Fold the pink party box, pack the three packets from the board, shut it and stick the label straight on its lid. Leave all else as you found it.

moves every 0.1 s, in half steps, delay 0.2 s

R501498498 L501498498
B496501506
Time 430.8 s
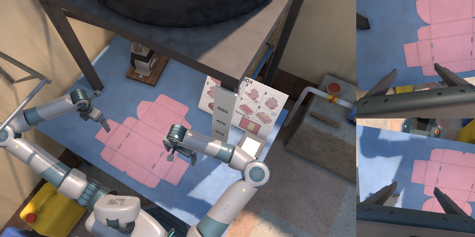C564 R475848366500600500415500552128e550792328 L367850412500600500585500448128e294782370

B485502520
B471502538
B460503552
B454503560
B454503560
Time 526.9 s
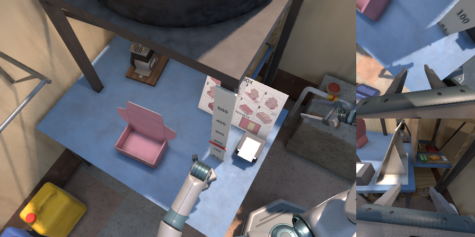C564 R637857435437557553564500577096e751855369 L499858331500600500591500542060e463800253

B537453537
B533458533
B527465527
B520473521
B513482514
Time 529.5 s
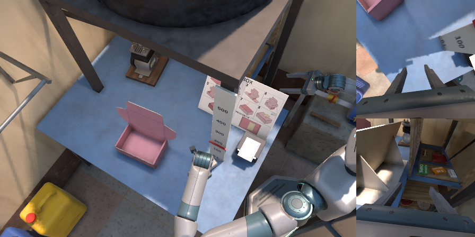C564 R614857472428557539547500588096e738854435 L500858341500600500580500559060e482800259

hold
hold
hold
R493508546500508500500
R484516593499518498496
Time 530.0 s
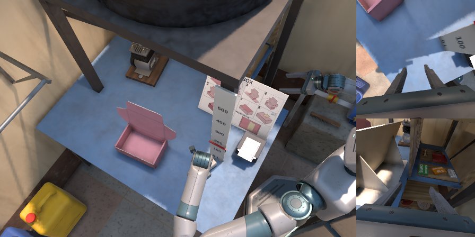C564 R614857472428557539547500588096e738854434 L500858341500600500580500559060e482800259

R478524631499526498500
R475526640499528498496
R477526639499528498500
R477524639499528498496
R477524639501528498500
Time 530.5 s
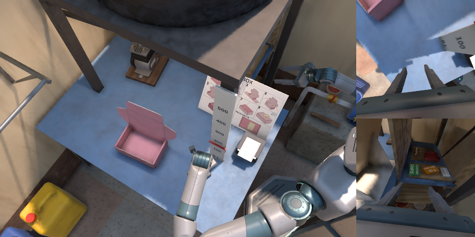C564 R609861493434559547559501581088e725860440 L499858341500600500580500559060e482800259

R477526639501528498496
R477526639501528498500
R479524640499528498496
R479524640499530498500
R480522631501528498496
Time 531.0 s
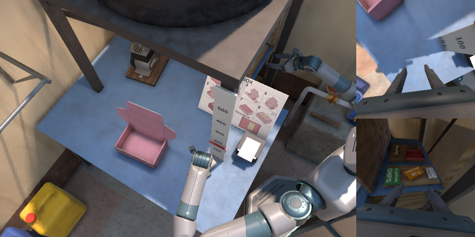C564 R605867520445560557572501569080e710862445 L499858341500600500580500559060e482800259

R487516592501520498500
R495506546
hold
hold
hold
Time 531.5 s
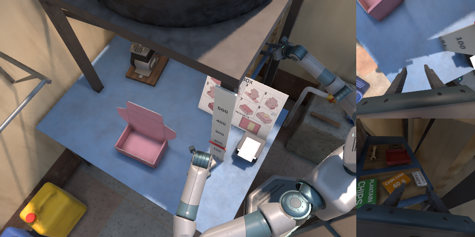C564 R600871544456562565583500556072e693861451 L499858341500600500580500559060e482800259

R499510518
R497520534500502500497
R495528546
R495528548
R495528548502502501500
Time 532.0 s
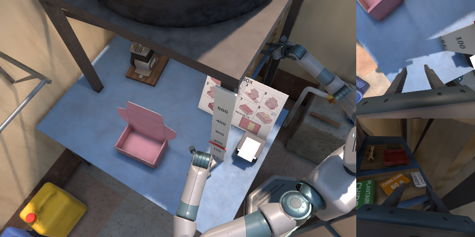C564 R600873547456562565583500556069e690860452 L499858341500600500580500559060e482800259

R495530548
R494532542
R495534534
R496532522
R497524512
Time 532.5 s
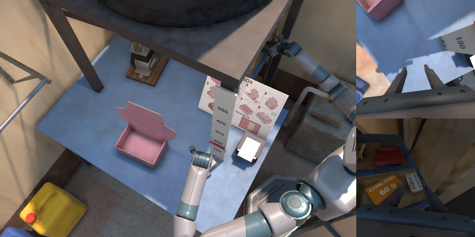C564 R598880558457562566584500555069e684859453 L499858341500600500580500559060e482800259

R495512503
R493504496
R490500491
R490498491
R493498494
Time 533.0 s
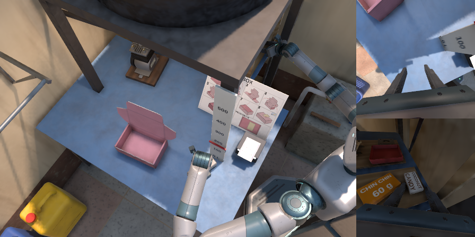C564 R597885560457561566584500555069e683859453 L499858341500600500580500559060e482800259

hold
R501498498
R501498498500500500495
hold
hold
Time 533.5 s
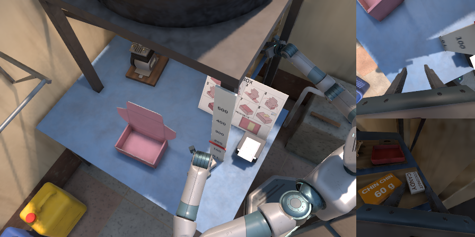C564 R596885559457561566584500555069e682860453 L499858341500600500580500559060e482800259

hold
R502498499500500500496
hold
R502498499500500500496
hold
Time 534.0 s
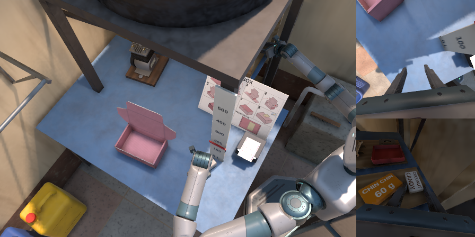C564 R595885559457561566584500555060e682860453 L499858341500600500580500559060e482800259

R502498499500500500496
hold
R502498501500500500496
hold
R502498501500500500496
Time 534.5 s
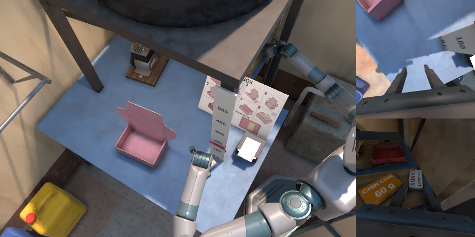C564 R596885559457561566584500555050e682860453 L499858341500600500580500559060e482800259

hold
R501498498500502500496
R501498498500502500505
hold
R502498499
hold
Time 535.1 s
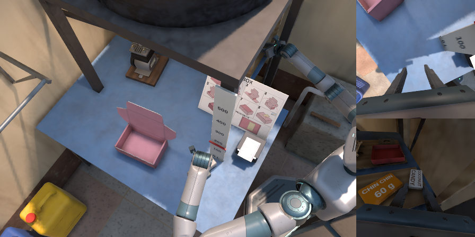C564 R595885559458562566584500554049e681860453 L499858341500600500580500559060e482800259

hold
hold
hold
R504498501
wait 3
R502496499
R502496499500500500510
R502496501500500500509
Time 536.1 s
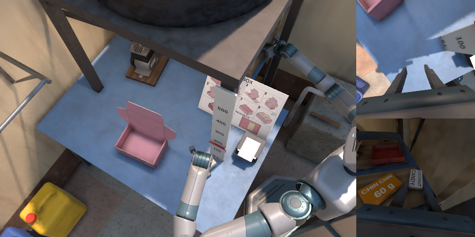C564 R596885559458562566584500554049e682860453 L499858341500600500580500559060e482800259

R498496506
R488498520
R478498533
R479498529
hold
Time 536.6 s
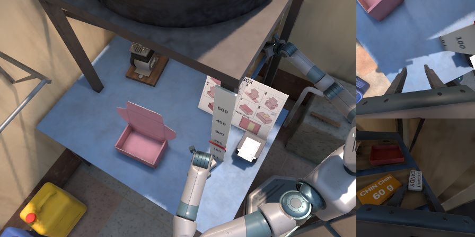C564 R594885562458562566584500554058e678858454 L500858341500600500580500559060e482800259

hold
hold
R502496501500500500496
hold
R500498500500500500496
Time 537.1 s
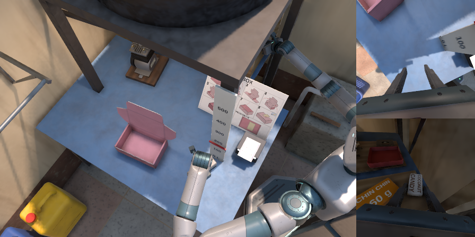C564 R593885564458562566584500554054e676856455 L500858341500600500580500559060e482800259

hold
R502498499499500502496
hold
R502498499500500500496
R502498499502500501505
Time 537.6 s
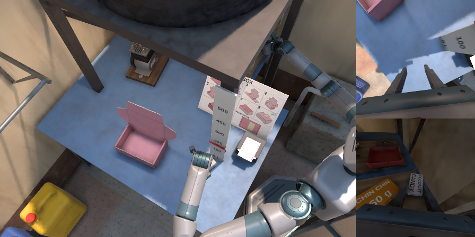C564 R592884564457562566584500554049e676856455 L499858341500600500580500559060e482800259

hold
hold
hold
R500478494
R495460482500498500500
R480454455500490500500
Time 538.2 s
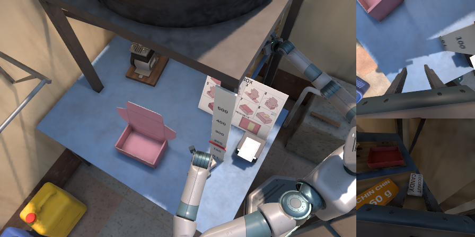C564 R592884564457561567584500554049e676856455 L499858341500600500580500559060e482800259

R465468424500478500500
R453486400500472500500
R447494385500468500500
R445498379498468499500
R443500376498468499500
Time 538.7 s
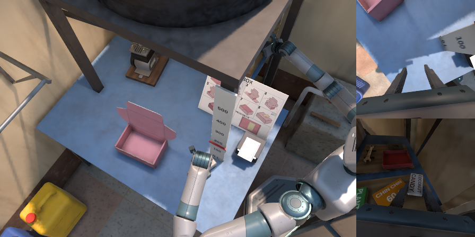C564 R586878551450561561577499563049e681859453 L499858341500600500580500559060e482800259

R443500376498468501500
R445500377499466502500
R448500382499466502500
R452502389500468500500
R465506419500478500500
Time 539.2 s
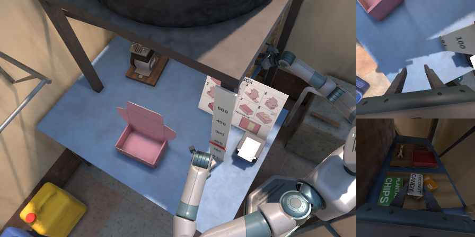C564 R575878528439561550563500578049e685863450 L499858341500600500580500559060e482800259

R479512450
R492514477
R498510491
R501504498
hold
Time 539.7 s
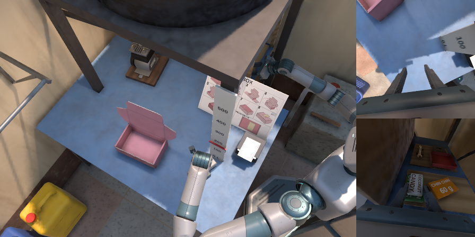C564 R568880512432562540551499586049e686866448 L499858341500600500580500559060e482800259

hold
hold
R500498500498500499538
R491496504497500497500
R479492509497500495500
R479492507497500495500
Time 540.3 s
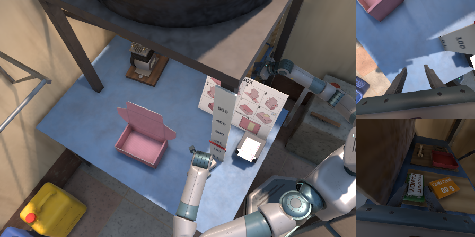C564 R568881512433562540551500586087e685865448 L499858341500600500580500559060e482800259

R489498503
R498508499
R502516499
R502520499
R502518501500500500496
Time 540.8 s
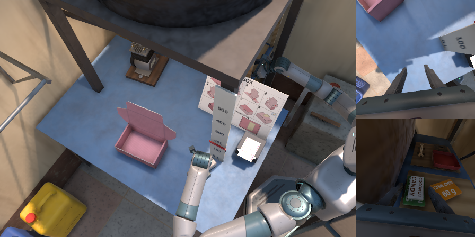C564 R565881513434564539551500586087e681864449 L499858341500600500580500559060e482800259

R502512501
R502506501500500500496
R502502499
R502500499500500500496
R502500499
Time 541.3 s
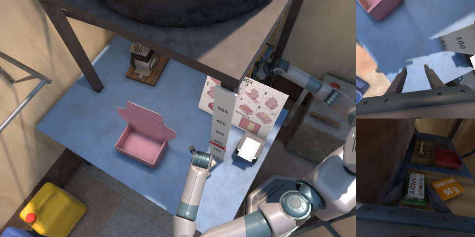C564 R565884513434565539551500586079e681865449 L499858341500600500580500559060e482800259

R502498499500500500496
hold
R502498499500500500496
hold
R502496501499500502496
R505478505499500502505
R508462515502498501500
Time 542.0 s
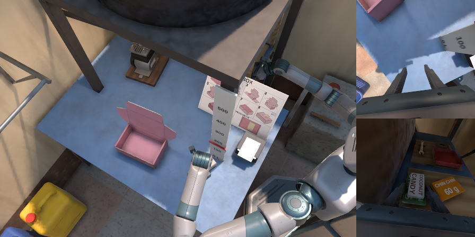C564 R565884513434565539551500586071e682865448 L499858341500600500580500559060e482800259

R514458531502486501500
R524468548500474500500
R533482566500464500500
R539490575500462500500
R541494582500462500500
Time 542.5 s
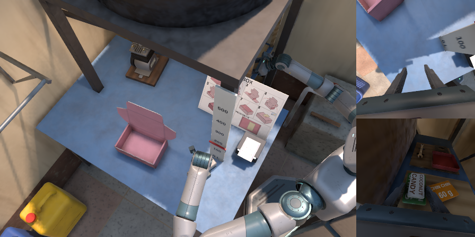C564 R567879517432565535545499589071e683860452 L499858341500600500580500559060e482800259

R539496582499462502500
R539496575501462502500
R533498566502464501500
R526500547502474501500
R517504530
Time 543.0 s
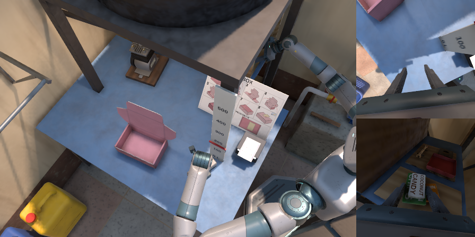C564 R575879534425564513517501599071e680847461 L499858341500600500580500559060e482800259

R511508513
R505508505
hold
hold
hold
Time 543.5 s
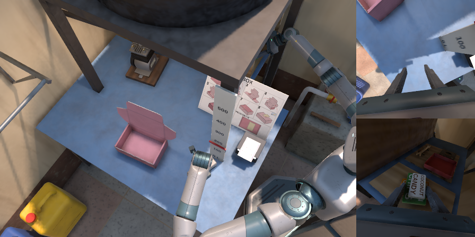C564 R578880541423564504506500600071e672840464 L499858341500600500580500559060e482800259

R502500499
R501498498501500498525
R490498499499500487500
R479494500498500477540
R479492500498500477500
R488496499
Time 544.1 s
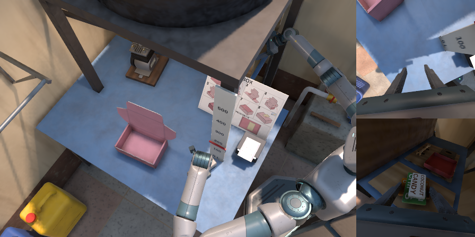C564 R577880541426567504506500600110e669837465 L500858341500600500580500559060e482800259

R501510498
R502520499
R502524499
R501518498500500500496
R501510498
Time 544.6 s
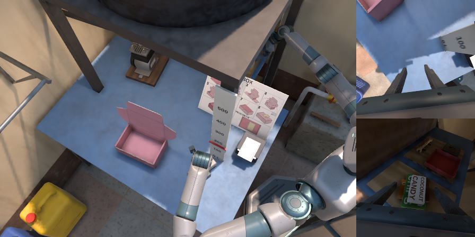C564 R575882542432573504506500600128e665834466 L500858341500600500580500559060e482800259

R502506499500500500496
R502502499
R502502499502500501496
hold
R503500497500500500496
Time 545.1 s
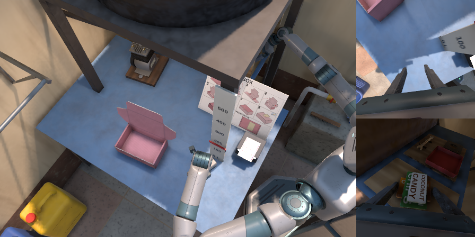C564 R575885542432573504506500600116e664835465 L499858341500600500580500559060e482800259

hold
R501498498500500500496
R501496498
R501496498500500500496
R503494497
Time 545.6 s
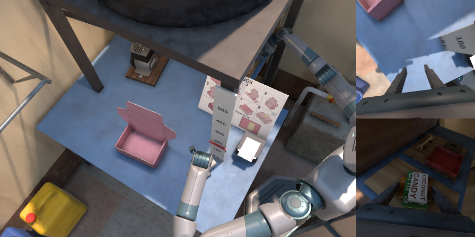C564 R575885541432573504506500600110e664835465 L499858341500600500580500559060e482800259

R504484495500500500496
R507472490502502501505
R517468476502508501500e548530493
R528472460499516502500
R536478446499524502500
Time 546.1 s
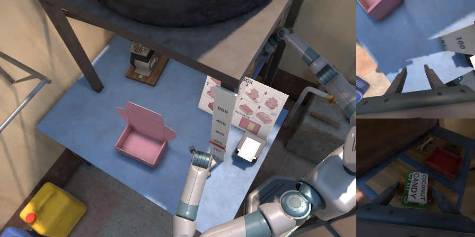C564 R575882540433574505507499600109e668836465 L499858341500600500580500559060e482800259

R542476433499528502500
R545472421499532502500
R550468412499534502500
R551466408498536501500
R553466407498536501500
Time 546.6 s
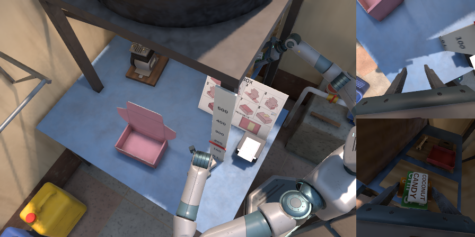C564 R584877526435573521529499596109e692847460 L500858341500600500580500559060e482799258

R553466409498536501500e570520472
R553466409499536502500e558520473
R555464409499536502500
R557464410500536500500
R556464412498538499500
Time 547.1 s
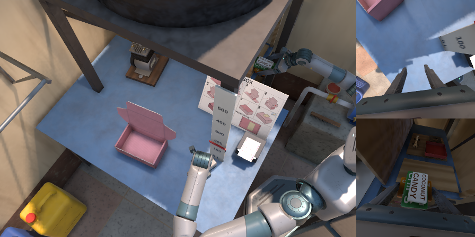C564 R594870509441573536552500586109e706851455 L500858341500600500580500559060e482800259

R558466412498538499500
R560468413498538499500
R562470412498538499500
R561472417499536498500
R543480442501526498500
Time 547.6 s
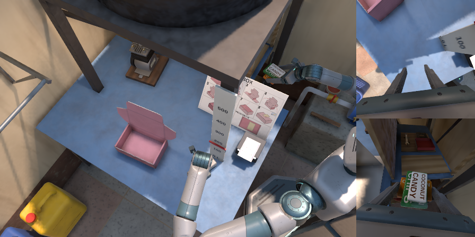C564 R608863488454573551575500566109e713854450 L499858341500600500580500559060e482800259

R523490471501514498500
hold
R502498499
hold
hold
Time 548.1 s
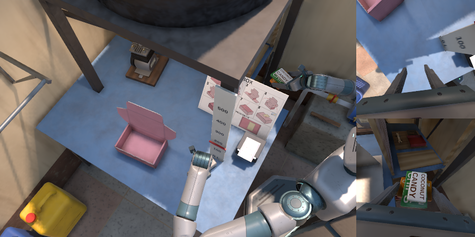C564 R613861480461573556582500557109e711855450 L499858341500600500580500559060e482800259

B496504496
B490512490
B482521482
B475529476
R500494494 B469537469
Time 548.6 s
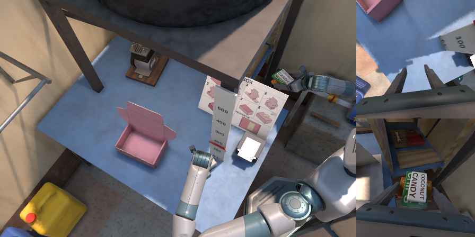C564 R616861476463573557584500555109e714855442 L499858340500600499582501557060e480800257

B464543464
B460548460
B458551458
B457553456
B457553455
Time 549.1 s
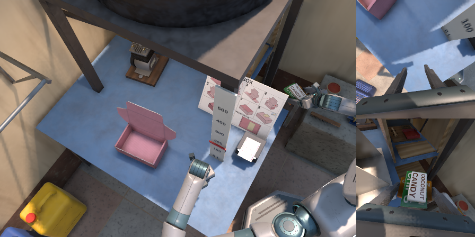C564 R630861449471573562590500543109e722855403 L496858329500600500589500546060e465800251

B457551456
B460548459
B464544463
B468538468
B474531474
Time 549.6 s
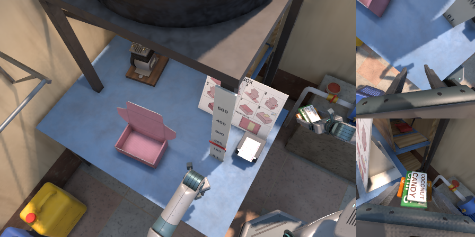C564 R641860416480573566596500529109e725855357 L490858319500600500595500532060e448800246

B481522481
B488514488
B494506495
B497505498
B495511497
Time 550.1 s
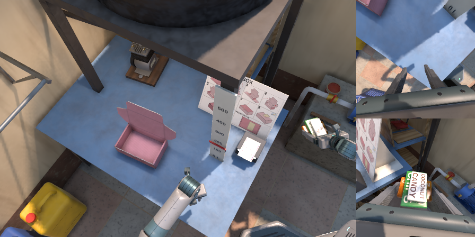C564 R643860403485573567597500523109e724855338 L487858315500600500597500526060e441800245

B490521494
B485529491
B481537489
B477544487
B475550485
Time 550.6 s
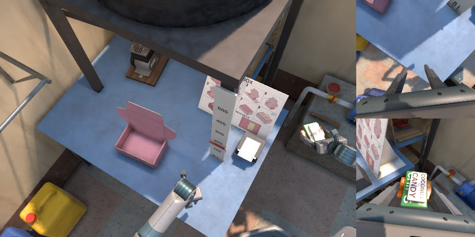C564 R638860393486573567598500520109e716855327 L479858309500600500597500523060e431800240

B473554484
B471558483
B468561482
B468564481
B468565481
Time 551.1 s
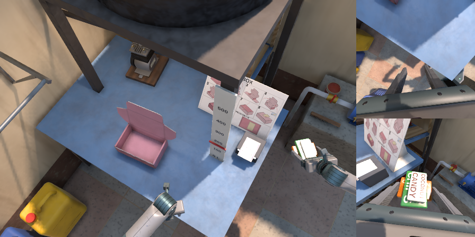C564 R623861370490573568599500515109e697855299 L459858296500600500598500517060e407800230

B468564481
B468563481
B470560482
B472556483
B474551485
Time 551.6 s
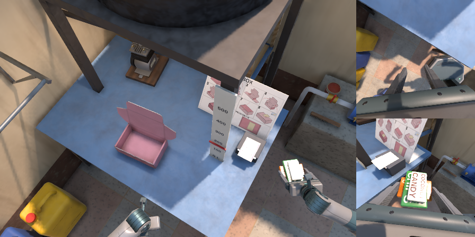C564 R603860344495573568600500508109e672855269 L435858282500600500599500511060e378800220

B477546486
B480539488
B483532490
B487524493
B492516495
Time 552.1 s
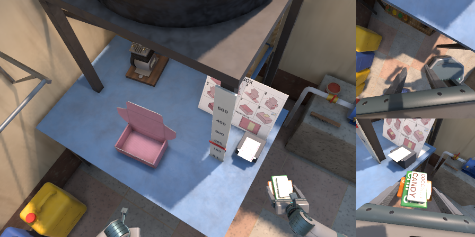C564 R590860329498573568600500503109e657855252 L419858274500600500600500506060e361800215

B497507498
B500504498
B503508497
B505516493
B507523491
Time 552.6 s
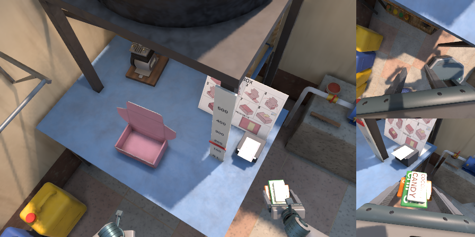C564 R586861325499573568600500501109e650855245 L415858273500600500600500504060e354800214

B509530488
B512537485
B514543482
B516549480
B517554478
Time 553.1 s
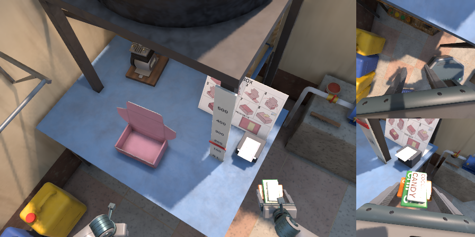C564 R576861326502573568600500497109e637855243 L402858282500600500600500500060e339800226

B519558476
B521561474
B522565473
B522568472
B523570471
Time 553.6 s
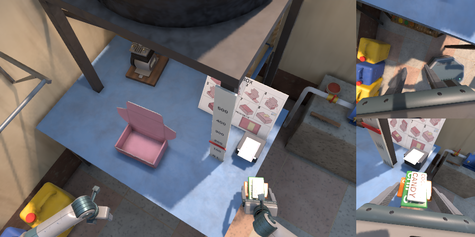C564 R558861330508573568599500488109e611855242 L381858302500600500600500491060e313800252

B524571470
B524571471
B523570471
B523569471
B522567472
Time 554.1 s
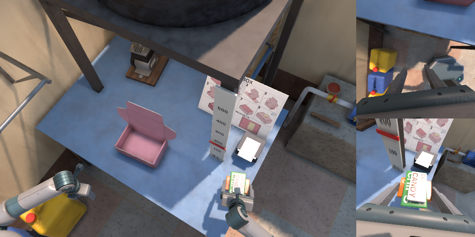C564 R537861336516573566597500477109e581855243 L358858327500600500598500480060e285800285

B521564474
B520561475
B519557476
B517552478
B515546481
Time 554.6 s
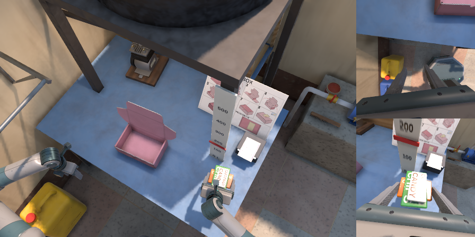C564 R519860344522573565595500468109e554855247 L340858352500600500596500471060e264800317

B513541483
B511534486
B509528488
B507521491
B505514494
